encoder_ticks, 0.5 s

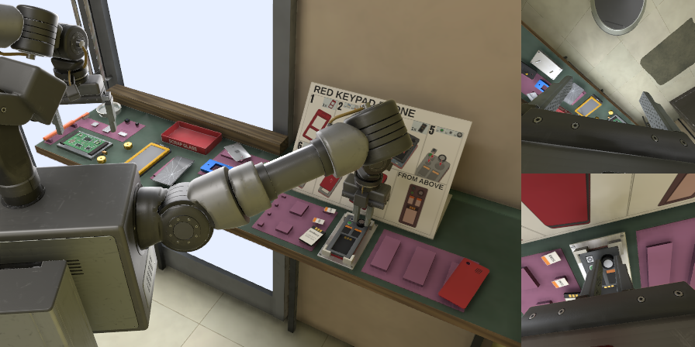R joints -15 112 -19 95 -53 18 -46, 335 -677 41, 0 0 -100, -56 -83 0, 20. L joints 155 -2 -118 104 -39 55 -154, 387 -15 331, 0 0 -100, 0 100 0, 110. Torso joints 803. Base. Camera -608 -363 941, 79 -4 -61, -6 -100 -1
1872,3324,1833,3129,1447,2255,1529,20,3810,2020,703,3227,1605,2679,296,110,803,0,0,2048

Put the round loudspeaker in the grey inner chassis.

1862,3316,1838,3129,1452,2245,1530,35,3810,2020,703,3227,1605,2679,296,110,803,0,0,2048
